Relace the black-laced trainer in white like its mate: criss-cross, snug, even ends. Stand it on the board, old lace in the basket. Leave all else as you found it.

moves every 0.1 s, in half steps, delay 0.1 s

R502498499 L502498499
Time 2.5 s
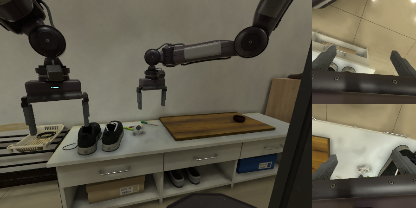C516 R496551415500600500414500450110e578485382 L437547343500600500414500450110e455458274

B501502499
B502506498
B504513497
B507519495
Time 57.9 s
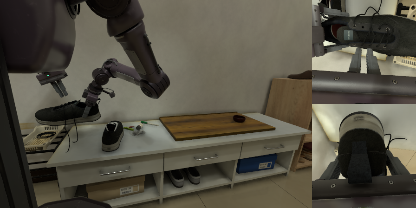C516 R407567438453588512525526407081e498520388 L385544433529593521407533486010e314489368

hold
L495514485517512509500e478492481
L492530467535526519500e459494460
L490536459539530520500
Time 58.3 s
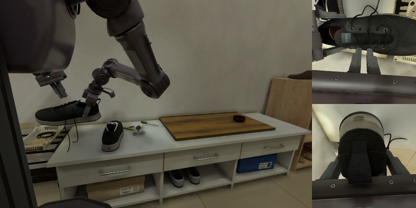C516 R407567439453587512525526407081e498520388 L384547430525592530404527499010e309488364

L491534463537528518503
L492534467537528520500
L495532468535526519500
L499524482520516511500
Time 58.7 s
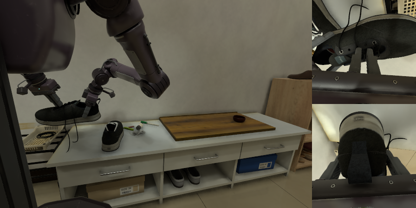C516 R407567438453588512525526407081e498520388 L383555423521584550403509524012e302492351

L501516498
L503516510
L505516509502500499497
L503508503
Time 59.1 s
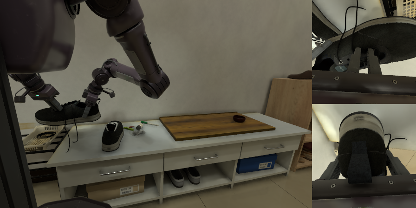C516 R407567439453588512525526407081e498520388 L383559424521583552404507527013e302494350

L502502499500500500508
L502500499500500500497
L502498499500500500500
hold
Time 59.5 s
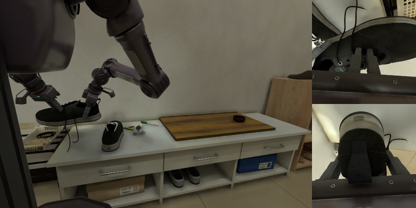C516 R407567439454588512525526407081e498520388 L383559424520583552404507527010e302494350

hold
L502500499
L502500499500500500497
hold
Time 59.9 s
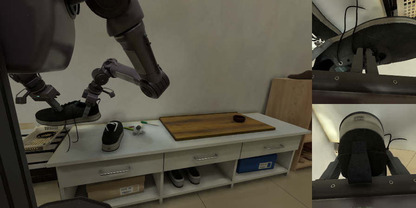C516 R407567439454588512525526407081e498520388 L383559424520583552404506527002e302494350

L502500499
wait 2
L502500499500500500508
L500496500499500498500
L494486502
L486480508494494495500
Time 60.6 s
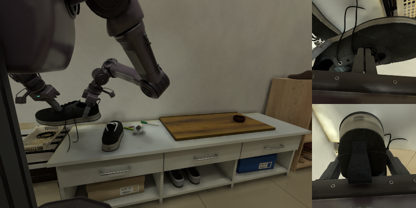C516 R406567438453587512525526407081e498520388 L383558424521583552404507527003e302494350

L478482517486486489508
L471484523481482487500
L466484527479480485500e501482518
L468480526482482489500
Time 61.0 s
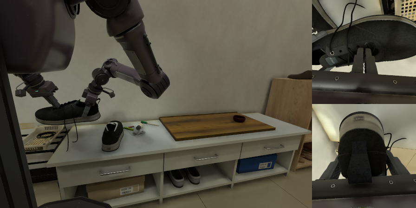C516 R406566439453587512523526406081e498520388 L377555428524587543403520514003e302491352

L472474527490488493500
L475468530
L475466530
L484472523
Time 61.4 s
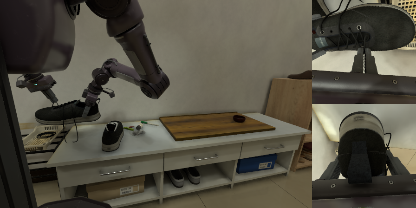C516 R406566439453587512524526406081e498520388 L372549434525589539403524508003e302488355

L491484513
hold
hold
L499498498
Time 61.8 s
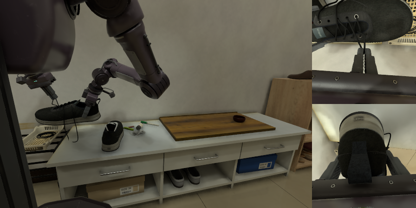C516 R406567438453587512524526407081e498520388 L371548436525588540403523508003e302487355

hold
hold
L499498498500500500513
hold
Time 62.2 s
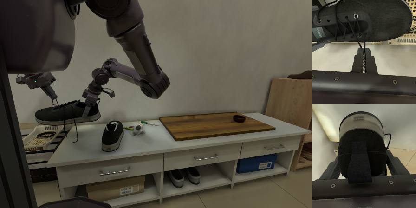C516 R407567438453587512524526407081e498520388 L371548436525589540403523508003e302487355

hold
hold
L507494496498498499497
L524478491488492495500
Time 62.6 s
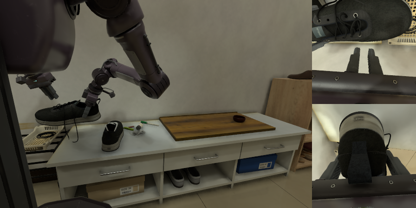C516 R407567438453588512525526407081e498520388 L371547436525589539403524507016e302487356

L546470486479486492500e529486548
L568482489469478486500e543474567
L570496490466476485497e546474566
L540500494479486492500
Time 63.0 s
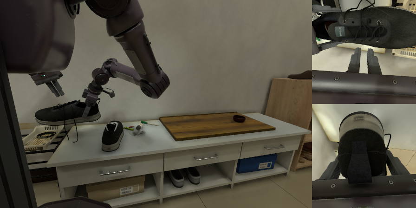C516 R407567438453588512525526407081e498520388 L384544434528593524406532487010e310482368

L512498497
hold
hold
hold
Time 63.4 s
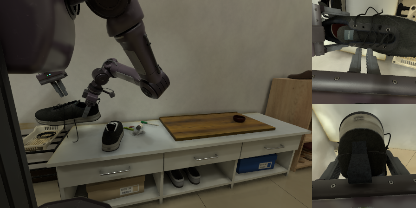C516 R407567438453588512525526407081e498520388 L385544433529593521407533484010e311482369

hold
hold
hold
hold
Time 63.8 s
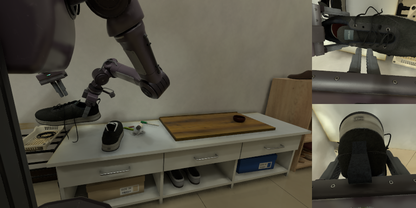C516 R407567438453588512525526407081e498520388 L385544433529593522407533484010e311482369

hold
L497514484510490499504
L495528468520480498500
L492532459525474499500
L494530460525474499506
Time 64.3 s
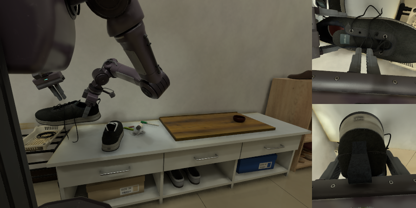C516 R407567438453587512525526407081e498520388 L384549428526590536409535477010e306487361

L496530466524478497500
L496528472520480498500
L498522486512488499500
L504516499504496501500
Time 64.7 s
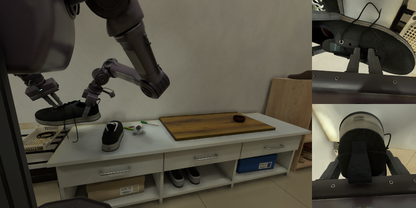C516 R407567438453588512525526407081e498520388 L383555422521583552414541469016e302492351

L502514508
L504514507
hold
L502500499
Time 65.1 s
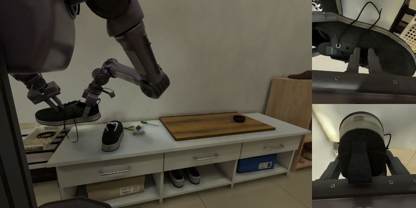C516 R407567439454588512525526407081e498520388 L384558424520583552414540469015e303494351

L502500499500500500497
L502500499
hold
L502500499500500500496
hold
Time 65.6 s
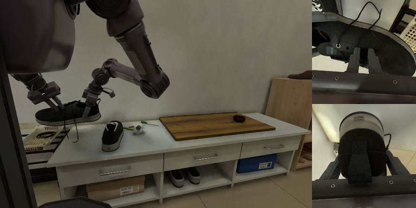C516 R407567439454588512525526407081e498520388 L384558424520583552414540469011e303494351

L499500498500500500497
hold
L500500500500500500497
L500500500
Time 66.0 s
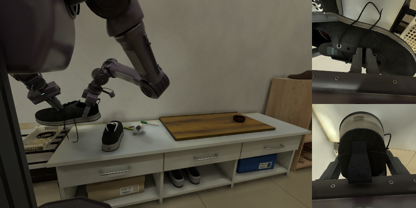C516 R407567439454588512525526407081e498520388 L384558424520583552414540469003e303494351

hold
hold
hold
hold
L494490502498502501500
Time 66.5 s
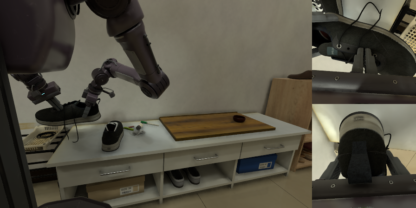C516 R407567439454588512525526407081e498520388 L384558424520583552414540469003e303494351

L487482504496504501500e495482506
L477484513494508502500e493478506
L469490522490512501500e496480509
L466490520486514502500
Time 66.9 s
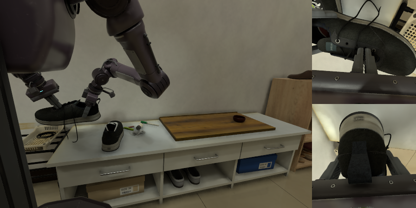C516 R406566438453587512525526407081e498520388 L380555426522585548412538472003e301490352

L467482516488514503500
L471470507494508502500
L474460497498502501500
L480454489
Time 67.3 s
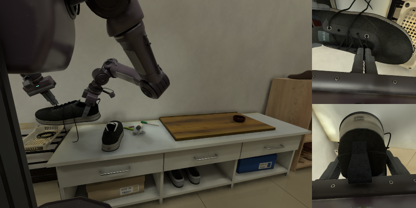C516 R406567439453587512524526406081e498520388 L373551429525588540410536476003e300485352

L482450489
L482450489
L484450488
L483452486
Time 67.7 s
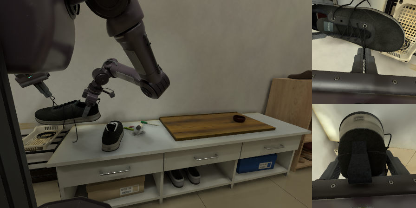C516 R407567438453587512525526407081e499520388 L369540426525588540410536476003e297481350

L485456492
L497484518
L510514547e522504539
L518530561e529510548
